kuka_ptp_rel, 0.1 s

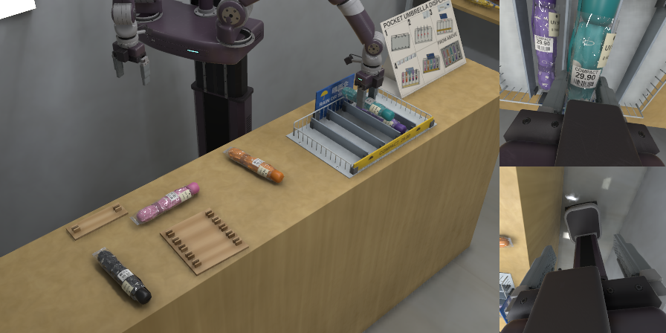R joints -27 14 20 115 0 31 27, 347 -38 1209, 0 0 -100, 0 -100 0, 94. L joints 105 46 28 70 -1 37 -37, -64 637 1077, 0 -1 -100, 92 -38 0, 47. Torso joints 956. Base. Camera 1730 1142 2277, -68 -37 -63, -47 88 -1

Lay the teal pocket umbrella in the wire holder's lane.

R: PTP_REL {A1 0.03, A2 -0.01, A3 0.00, A4 0.02, A5 0.01, A6 -0.01, A7 -0.05}
L: PTP_REL {A1 -0.01, A2 2.20, A3 0.22, A4 -1.29, A5 -0.02, A6 -1.14, A7 0.04}
L: GRIP(36.7)
